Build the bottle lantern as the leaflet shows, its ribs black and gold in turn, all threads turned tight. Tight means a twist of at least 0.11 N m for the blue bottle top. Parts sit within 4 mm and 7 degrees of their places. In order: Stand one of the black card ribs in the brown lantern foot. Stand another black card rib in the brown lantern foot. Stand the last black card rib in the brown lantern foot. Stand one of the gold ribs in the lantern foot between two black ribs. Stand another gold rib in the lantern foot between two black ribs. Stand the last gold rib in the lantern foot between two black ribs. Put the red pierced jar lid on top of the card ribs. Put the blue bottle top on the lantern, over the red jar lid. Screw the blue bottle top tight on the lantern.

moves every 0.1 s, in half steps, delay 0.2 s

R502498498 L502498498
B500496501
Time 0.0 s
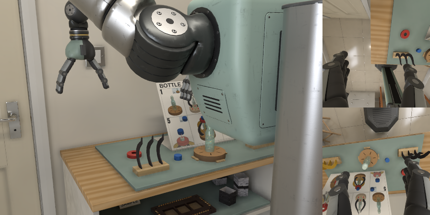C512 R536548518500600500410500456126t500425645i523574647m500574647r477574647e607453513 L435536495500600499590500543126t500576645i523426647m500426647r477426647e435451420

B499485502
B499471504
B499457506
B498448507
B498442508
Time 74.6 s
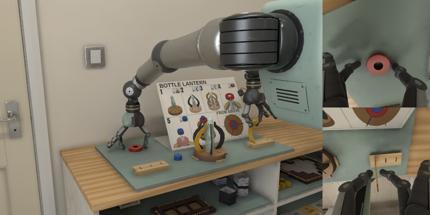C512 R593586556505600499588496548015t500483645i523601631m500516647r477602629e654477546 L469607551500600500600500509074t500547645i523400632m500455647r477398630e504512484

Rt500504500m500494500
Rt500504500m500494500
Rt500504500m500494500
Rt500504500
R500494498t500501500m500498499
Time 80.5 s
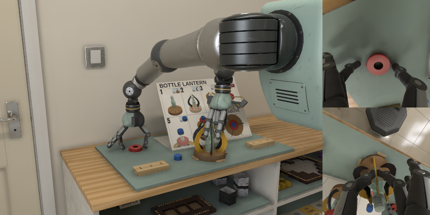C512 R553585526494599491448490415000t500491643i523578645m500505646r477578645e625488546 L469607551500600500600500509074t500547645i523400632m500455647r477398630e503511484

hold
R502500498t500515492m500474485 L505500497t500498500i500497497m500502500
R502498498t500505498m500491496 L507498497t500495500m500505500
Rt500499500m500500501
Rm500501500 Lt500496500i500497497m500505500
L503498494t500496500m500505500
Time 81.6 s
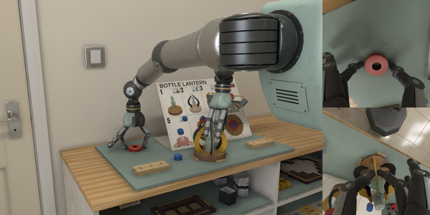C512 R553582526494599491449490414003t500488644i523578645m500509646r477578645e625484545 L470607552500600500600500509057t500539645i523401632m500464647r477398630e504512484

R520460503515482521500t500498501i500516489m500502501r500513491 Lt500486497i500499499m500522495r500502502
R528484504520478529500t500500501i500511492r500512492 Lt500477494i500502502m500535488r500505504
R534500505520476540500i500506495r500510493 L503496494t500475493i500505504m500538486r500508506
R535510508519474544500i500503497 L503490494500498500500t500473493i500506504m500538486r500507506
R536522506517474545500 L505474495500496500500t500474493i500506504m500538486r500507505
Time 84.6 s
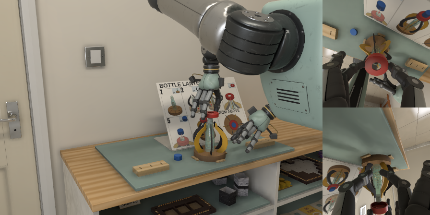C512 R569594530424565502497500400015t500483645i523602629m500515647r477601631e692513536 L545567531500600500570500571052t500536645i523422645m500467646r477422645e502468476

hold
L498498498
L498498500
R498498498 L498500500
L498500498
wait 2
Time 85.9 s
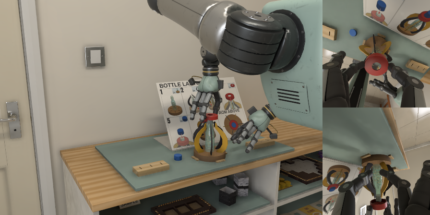C512 R569594530424565502497500400015t500483645i523602629m500515647r477601631e692513536 L544570532500600500570500571052t500536645i523422645m500467646r477422645e501471477

L501518496
L501518496
L498512498
L498508498
hold
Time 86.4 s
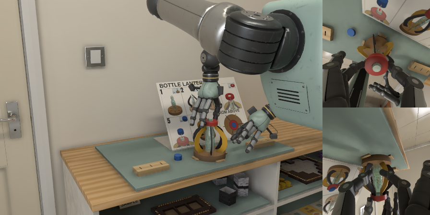C512 R569594530424565502497500400015t500483645i523602629m500515647r477601631e692513536 L544576531501600499570500571052t500536645i523422645m500467646r477422645e501474478

hold
hold
hold
hold
hold
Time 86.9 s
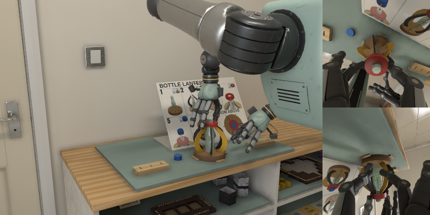C512 R569594530424565502497500400015t500483645i523602629m500515647r477601631e692513536 L544576532501600500570500571052t500536645i523422645m500467646r477422645e501474478

hold
Lt500477495m500536488
Lt500489500i500501500m500523495r500495498
Lt500505505i500502501m500502504r500489494
Lt500527504i500503501m500479504r500482490
Lt500534500i500503501m500463501r500484490
Lt500530497m500463497r500487491
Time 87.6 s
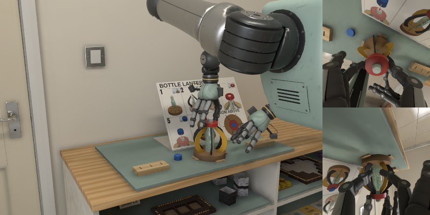C512 R569594530424565502497500400015t500483645i523602629m500515647r477601631e692513536 L544576532501600500570500571063t500544649i523424646m500463650r477412640e501474478

Lr500492493
Lt500509497
Lt500506498r500498498
L498496498500498500500t500501498i500503500m500501499
L498486498500494500500t500497499i500506500m500505499
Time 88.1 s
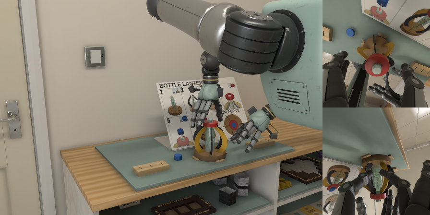C512 R569594530424565502497500400015t500483645i523602629m500515647r477601631e692513536 L544576532501600500570500571126t500573646i523426646m500427647r477401632e501474478

L498474498500492500500t500492499i500509500m500508499
L499468496500490500500t500491500i500510500m500509500
L497468495500488500500t500490500i500510500m500510500
L493472495500482500500t500491500i500511500m500510500
L489474494500478500500t500493500i500511500m500511500
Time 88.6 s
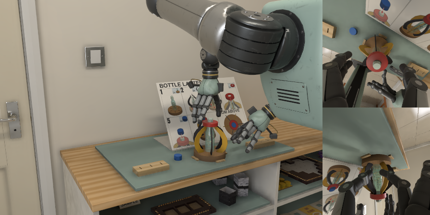C512 R569594530424565502497500400015t500483645i523602629m500515647r477601631e692513536 L544570531500600499564500577108t500564645i523439647m500438647r477400632e501471476

L485480495500474500500t500494500i500511500m500511500
L483488495500472500500t500494500i500511500m500512500
L479496493500470500500t500493499i500512500m500512500
L475504492500468500500t500492499i500512500m500512500
L471510491500466500500t500491500i500512500m500512500
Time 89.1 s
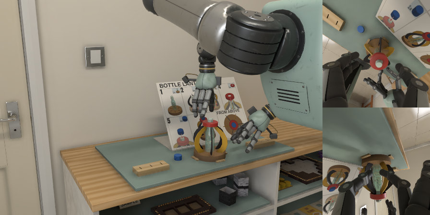C512 R569594530424565502497500400015t500483645i523602629m500515647r477601631e692513536 L539566531500600499543500590082t500554645i523455647m500455647r477400631e497471474

L471514491502464500500t500491500i500511500m500512500e483508491
L469514489502462500500t500490500i500505500m500505500e489494490
L467516489500462500500t500490500i500504500m500505500e489496490
L469520489500466500500t500490500
L469524489500468500500t500490500i500502500
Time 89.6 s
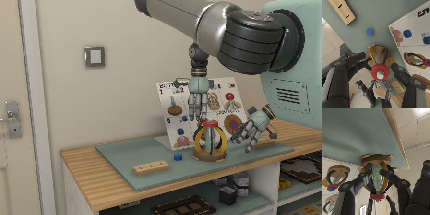C512 R569594530424565502497500400015t500483645i523602629m500515647r477601631e692513536 L531570529500600500509500600057t500542645i523468647m500468647r477400631e492471471

L467526489500468500500t500497499i500504499m500504499r500498498
L467530489500468500500t500489498i500510498m500510498r500501500
L467534489502470500500t500498500i500501500m500499500r500498498
L468538487500470500500t500497500i500501500m500500501
L470538487500472500500i500495501m500495501
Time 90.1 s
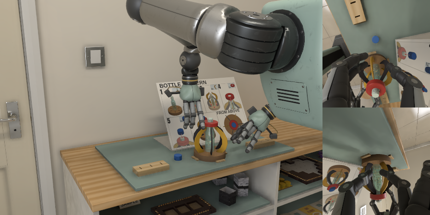C512 R569594530424565502497500400015t500483645i523602629m500515647r477601631e692513536 L523578527500600500479500598038t500531644i523475646m500475646r477402634e486478468

L471538489500478500500r500497498
L475540490500482500500
L481536491502486500500r500496496
L487530492502490502500r500497497
L493524493r500498498
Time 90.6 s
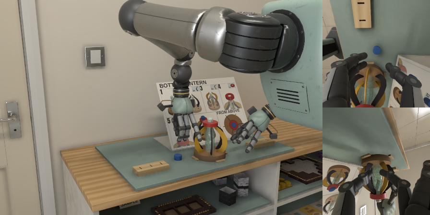C512 R569594530424565502497500400015t500483645i523602629m500515647r477601631e692513536 L516590524500600500459500591043t500531644i523470647m500470647r477399631e482486466

L499520496500498500500
L498516498
hold
hold
hold
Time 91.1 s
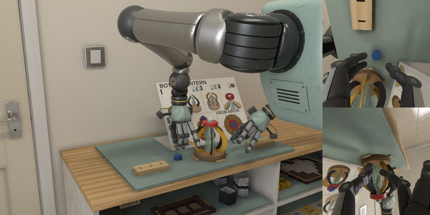C512 R569594530424565502497500400015t500483645i523602629m500515647r477601631e692513536 L515595524500600500457500590043t500531644i523470647m500470647r477398629e481489467

hold
L500500498
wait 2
L501500496
L503516496
L505532497
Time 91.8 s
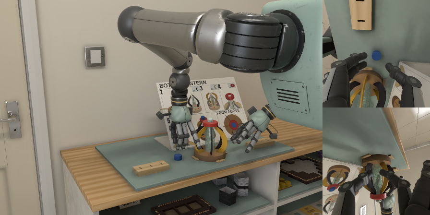C512 R569594530424565502497500400015t500483645i523602629m500515647r477601631e692513536 L515595524500600500457500590043t500531644i523470647m500470647r477398629e481489467

L505542497
L503544496
L501534496
L499518496
L500506498
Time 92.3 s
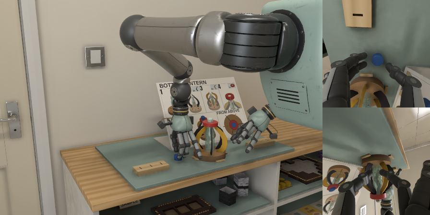C512 R569594530424565502497500400015t500483645i523602629m500515647r477601631e692513536 L516605524500600500457500590043t500531644i523470647m500470647r477398629e482496469

L500500498
hold
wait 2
R486506496t500504500m500496500r500502498 Lt500497500i500503500m500503500
R474512496500500502500t500504499m500495498 L500496498t500496500i500505500m500505500
R466516497t500511496i500496504m500484493r500499500
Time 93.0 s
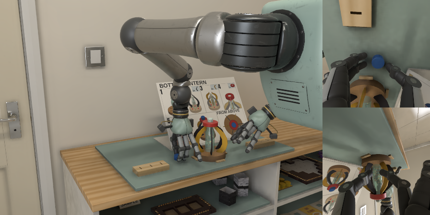C512 R568594530424565502497500400015t500483645i523602629m500515647r477600631e691513537 L516606524500600500457500590043t500531644i523470647m500470647r477397629e482496469

R466516499t500502500i500501500m500499500r500503498 Lt500496500i500505500m500505500
R470518497502500500500t500504498i500499501m500495498r500502498 L499500496t500496500i500505500m500505500
R474520496t500498502i500502498m500506504r500505496 Lt500496500i500505500m500505500
R482518497m500504502 Lt500496500i500505500m500505500
R490516496 L500498498t500496500i500505500m500505500
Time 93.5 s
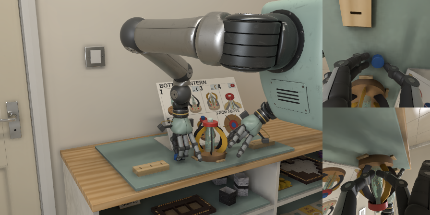C512 R560599530423564502498500400000t500489643i523601631m500507644r477599633e682518541 L516606524500600500457500590031t500526644i523477646m500477647r477397629e482496469

R496512497m500503501r500503497e489504504 Lt500496500i500505500m500505500
R498508498e489500504 Lt500496500i500505500m500501500
R498510498t500499500m500503501 Lt500501500i500505500
R497512495m500503501r500503497 Li500505500
R497516495m500503501 L498498498t500495499i500503499m500506499r500501501
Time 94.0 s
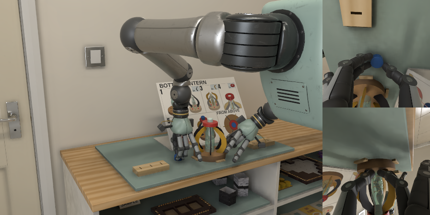C512 R558602530423564502497500400004t500488645i523601631m500510646r477600631e679519541 L516606524500600500457500590024t500522645i523484647m500481647r477397629e482496469

R497518495t500498501m500504501 L498494498500498500500t500485495i500508496m500512496r500505504
Rt500497501 L498474500500488500500t500481493i500510495m500514495r500506505
L498448500500474500500r500506505
Rt500496502 L498420498500458498500t500483494i500511496m500514495r500506505
Rm500504501 L502396498500444498500m500515495r500506505
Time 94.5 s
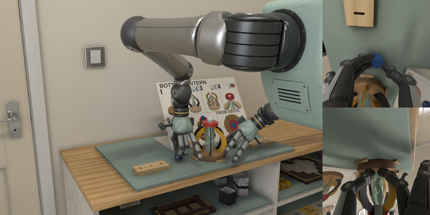C512 R558602530422563503497501400004t500489644i523601631m500510646r477600631e679520541 L516602524499600500451500587020t500521644i523487646m500483647r477402633e482494468

Rt500495503m500505502 L504400499500438500500t500482493i500513495m500516494r500507505e506438491
L508412501498436500500t500480492i500515494m500518493r500507504e517428497
L516430503498434500500t500477490i500516493m500520492r500506504e522440502
Rt500494503 L520444503500430500500r500506504e522450502
Rm500506502 L522452504500426498500t500478490r500507504e520462503
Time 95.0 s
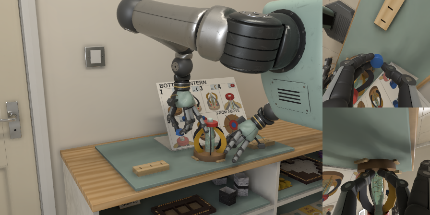C512 R558602530422563503497501400004t500489644i523601631m500510646r477600631e679520541 L518577524500600500413500549020t500520644i523487646m500483647r477412640e483478465

Rt500493503 L520460503500428498500r500503502e519470505
L522464504500428500500e519476507
L523468506500428500500m500520491r500501500e521478507
Rt500492504 L523470506500426498500r500499499e521478507
Rm500507502 L521472505500426498500e521474505
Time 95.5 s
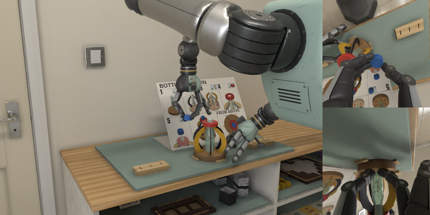C512 R558602530422563503497501400004t500489644i523601631m500510646r477600631e679520541 L524566525500600500402500482019t500520644i523487646m500483647r477416643e488469466

Rt500491504 L521476505500426498500r500502501e523478508
L519478505500428498500e519488509
L521478505500428498500e521484507
R495518495t500490504 L521480507500426500500e523488510
L521482505500428500500e523488510
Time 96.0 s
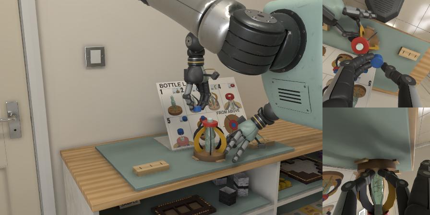C512 R558602530422563503497501400005t500488644i523601631m500511647r477600631e679520541 L531559527500600500437500423019t500520644i523487646m500483647r477419644e493463467

L521484505500430498500e521488507
Rm500507502 L517488507500430498500e516496511
Rt500489504 L515500505500438500500
L512526504500452500500
L508550501500468500500
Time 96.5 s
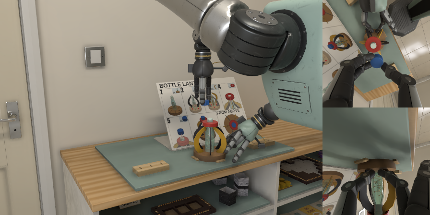C512 R558602530422563503497501400005t500488645i523601631m500511647r477600631e679520541 L537555530500600500499500400019t500520644i523487646m500483647r477419644e498462470

Rt500488504 L502552500500484500500
L498538500500494500500
L496518497
Rm500508501 L498504498
Rt500487504
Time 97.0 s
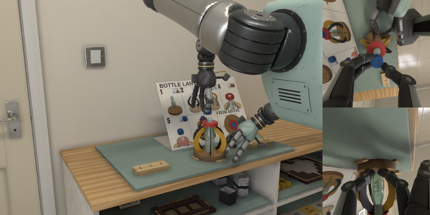C512 R558602530422563503497501400005t500488645i523601631m500511647r477601631e679520541 L539565530500600500520500402019t500520644i523487646m500483647r477419644e497469473

hold
hold
Rt500487504
Rm500509503
hold
Rt500486504
hold
Rm500509503 L496500499
Rm500510503
L496502499
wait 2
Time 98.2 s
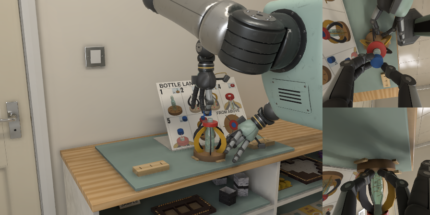C512 R558602530422563503497501400005t500487645i523601631m500510647r477601631e679520541 L539565530500600500520500402019t500520644i523487646m500483647r477419644e497469473

hold
Rm500511502 L506506501
L514512502502500498500
L512518502
L506520501
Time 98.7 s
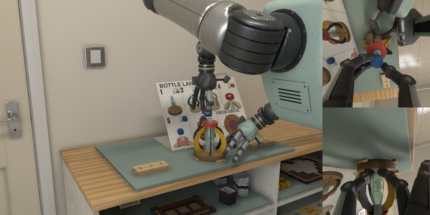C512 R558602530422563503497501400005t500487645i523601631m500510646r477601631e679520541 L541567531500600500520500402019t500520644i523487646m500483647r477419644e498470474

Rt500487504 L500518500
Rm500512503 L498514500500504500500
L498506502500530500500e512492504
L497504504500558500500
L499504506500586500500
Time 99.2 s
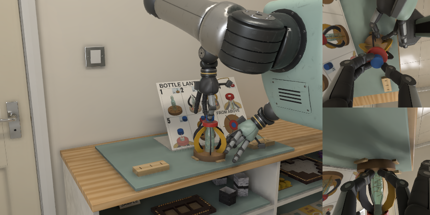C512 R558602530422563503497501400005t500487645i523601631m500510646r477601631e679520541 L542570531500600501510501401019t500520644i523487646m500483646r477419644e499472476

L499504508500608500500e526476504
Rm500513503 L501504506500614502500e532470503
L503504507500618502500
L505504505500616500500e530474503
L506504503500614500500
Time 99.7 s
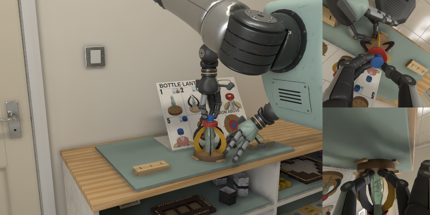C512 R558602530422563503497501400006t500487645i523601631m500511646r477601631e679520541 L543571533500600500424500435019t500520644i523487646m500483646r477419644e505465476

Rt500488504 L506504501502614500500
L506504499502616500500e535474500
L506504499500616502500e532478501
Rm500514503 L505504497500616502500e520490503
L505504495502616500500e506498501
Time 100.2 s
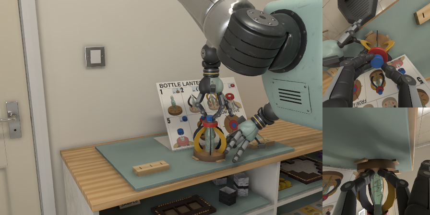C512 R558602530422563503497501400006t500487645i523601631m500511646r477601631e679520541 L545571533500600500407500536019t500520644i523487646m500483646r477419644e513458476

L503504492502618500500
L501504492502616500500e510494500
L501504492502618502500e510492500
L499504492502616502500e514486498
L497504491500616500500e511490498
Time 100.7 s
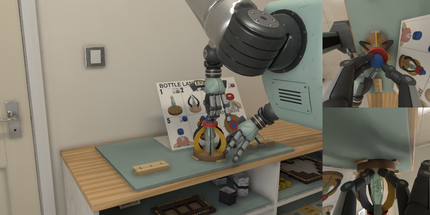C512 R558602530422563503497501400006t500487645i523601631m500511646r477601630e679520541 L547571531500600500489500599019t500520644i523487646m500483646r477419644e515455475

L495504493500616500500e511488496
L493504493502618500500e509490495
L493504495502616500500e507492495
Rt500489504 L492504497500610500500
Rm500514504 L490504498500612500500
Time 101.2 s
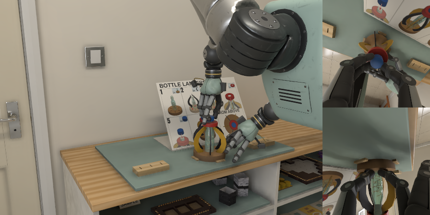C512 R558602530422563503497501400006t500487645i523601631m500511647r477601630e679520541 L545571529500600500583500556019t500520644i523487646m500483646r477419644e518451473

L490504498500612500500e510492500
L492504501500610500500e500500502
Rm500514503 L491504503500610498500e502502502
L491502503500598498500e498504502
L493504503500582500500e485514504
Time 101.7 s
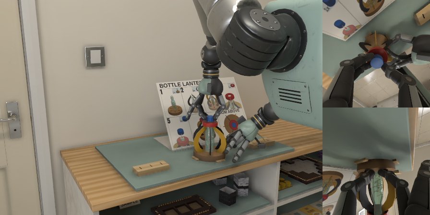C512 R558602530422563503497501400006t500488645i523601631m500511647r477601630e679520541 L543571529500600500590500457019t500520644i523487646m500483646r477419644e520449472

L496504501500552500500e483516505
L498502500
hold
hold
L500500500t500485495i500510497m500513496
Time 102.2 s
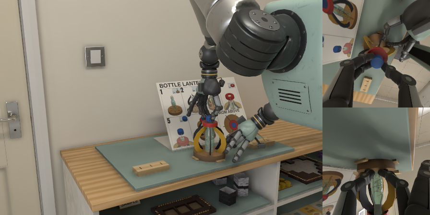C512 R558602530422563503497501400006t500488645i523601631m500511647r477602630e679520541 L542571530500600500567500425019t500520644i523487646m500483646r477419644e518450472

L500498500t500496499i500502499m500503499
L500496500t500501500i500499500m500499500
L500496500
L500496502t500501500
L500496502500496500500i500500499m500500499
L500498498500472500500t500503499i500497499m500497499
L501500496500442498500t500507499i500490500m500493500r500491495e471522505
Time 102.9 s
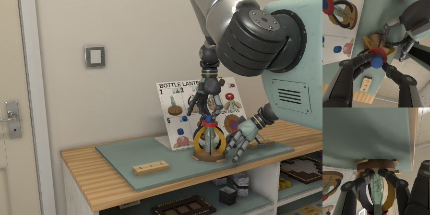C512 R558602530422563503497501400006t500488645i523601631m500511647r477602630e679520541 L543571530500600500567500426025t500523645i523485646m500480646r477419644e518450472

L503500494500414498500t500508500i500489501m500492501r500487492e448542508
L501500494500394498500t500505501m500495501r500484489e445552511
Rt500489503m500513502 L503502496500386500500t500501501m500498501r500487490
L505500497500388500500r500490492
L506500499500386500500m500501500
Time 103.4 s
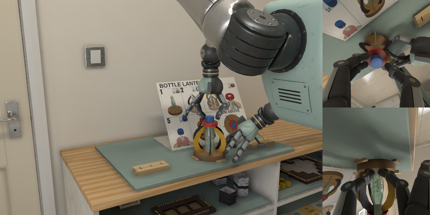C512 R558602530422563503497501400006t500488645i523601631m500511647r477602630e679520541 L544571530500600501600500499039t500530645i523475646m500473647r477404634e507459474

L504500501498386498500t500499500
L504500503500384498500
Rm500513503 L504500503500386498500r500499499
L501500504500386498500e496524510
Rt500488504 L499500506498384500500e503516509
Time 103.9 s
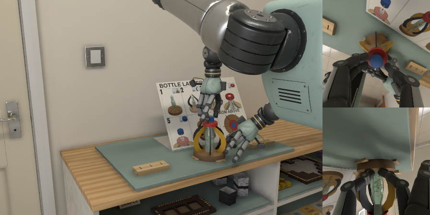C512 R558602530422563503497501400006t500488644i523601631m500511646r477602630e679520541 L546570531501600501547499588038t500529645i523474646m500473647r477398630e502468476

L499500506498388500500
L497500506500388498500
Rm500513504 L493502505500386500500e499512504
L493500503500384500500e505504505
L495498503500388500500e500506502
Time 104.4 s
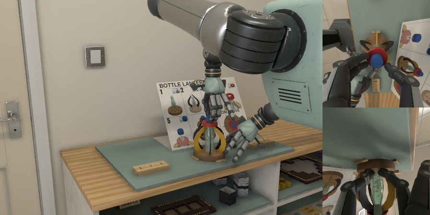C512 R558602530422563503497501400006t500488644i523601631m500511646r477602630e679520541 L546571532500600500443500582037t500529645i523474646m500474647r477398629e501473478

L491500503500388498500e504496501
L489500502500384498500
L490500500500384498500e500500500
L488502496500384498500e498500500
L490498496500386500500e500500500
